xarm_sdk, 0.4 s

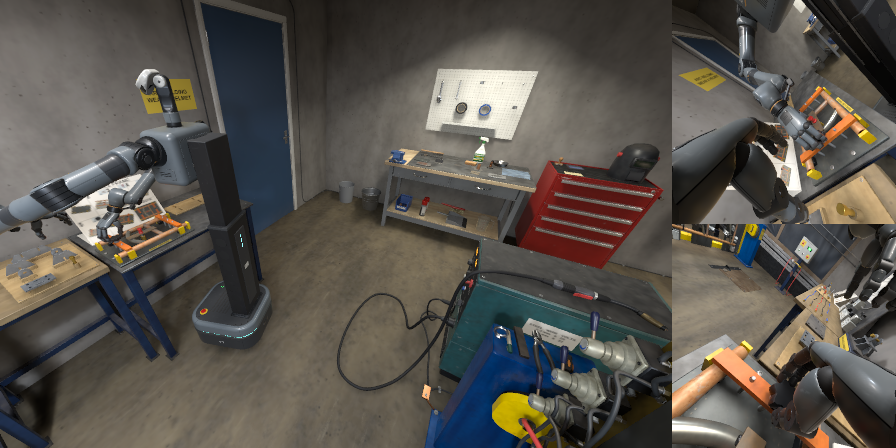R 407 218 46, 1 -1 -100, 24 97 0, 36, tips 12 21 123, 26 72 125, 6 75 125, -14 67 121. L 463 382 195, 23 -25 -94, 19 96 -21, 80, tips 17 1 124, 28 -95 125, 6 -95 125, -17 -95 121. Base. Camera -889 1080 822, 12 -84 -53, -99 -16 3
right.set_servo_cartesian([407.1, 218.0, 45.8, -179.7, 0.6, 166.0])
right.set_gripper_position(316)
right.move_thumb(11.9, 21.1, 123.0)
right.move_index(25.8, 71.5, 124.6)
right.move_middle(5.6, 75.2, 124.8)
right.move_ring(-14.4, 67.0, 121.3)
left.set_servo_cartesian([463.4, 382.1, 194.7, -167.4, 15.6, 172.0])
left.set_gripper_position(706)
left.move_thumb(16.8, 1.3, 123.7)
left.move_index(28.0, -95.0, 124.8)
left.move_middle(5.6, -94.9, 124.6)
left.move_ring(-16.9, -95.0, 121.0)
base.move(0.0, 0.0, 0.0)

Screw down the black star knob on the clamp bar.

right.set_servo_cartesian([412.3, 218.0, 44.8, -179.7, 0.8, 164.0])
right.set_gripper_position(323)
right.move_thumb(12.0, 19.8, 123.1)
right.move_index(25.8, 72.6, 124.7)
right.move_middle(5.6, 76.3, 124.8)
right.move_ring(-14.4, 68.0, 121.3)
left.set_servo_cartesian([464.8, 382.9, 193.6, -167.3, 15.5, 172.0])
